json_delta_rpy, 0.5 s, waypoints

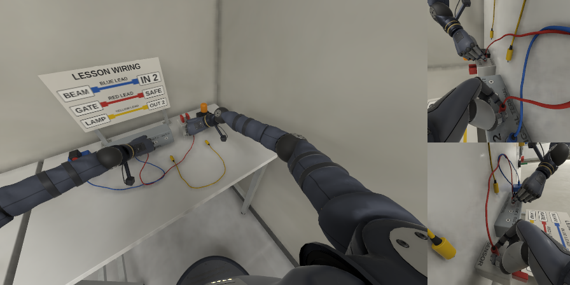R 728 -57 50, 71 22 -67, -30 95 0, 4, tips 16 32 124, 16 57 125, 7 45 63, -10 43 56, -22 41 51. L 657 167 51, 71 22 -67, -30 95 0, 4, tips 16 -32 124, 16 -57 126, 6 -45 64, -10 -43 57, -22 -42 52. Base. Camera 128 -22 552, 68 -19 -71, -26 -96 0

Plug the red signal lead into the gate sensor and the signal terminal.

{"right": {"position": {"x": 6.9, "y": 1.2, "z": -0.1}, "rotation": {"roll": 0.0, "pitch": -0.1, "yaw": 0.0}, "grip": 0.00, "thumb": {"thumb_x": 2.1, "thumb_y": 29.7, "thumb_z": -13.0}, "index": {"index_x": 6.0, "index_y": -29.0, "index_z": -15.0}, "middle": {"middle_x": -0.1, "middle_y": -0.8, "middle_z": -0.3}, "ring": {"ring_x": -0.2, "ring_y": 0.3, "ring_z": -0.3}, "little": {"little_x": 0.4, "little_y": 0.0, "little_z": 0.0}}, "left": {"position": {"x": 6.5, "y": 3.8, "z": 0.0}, "grip": 0.00, "thumb": {"thumb_x": 3.2, "thumb_y": -25.2, "thumb_z": -10.1}, "index": {"index_x": 5.0, "index_y": 24.1, "index_z": -11.1}, "middle": {"middle_x": -0.1, "middle_y": 0.0, "middle_z": -0.1}, "ring": {"ring_x": -0.3, "ring_y": 0.6, "ring_z": -0.5}, "little": {"little_x": 0.2, "little_y": 0.5, "little_z": -0.1}}, "base": {"forward": 0.3, "left": 0.0, "turn_left": 0.0}}
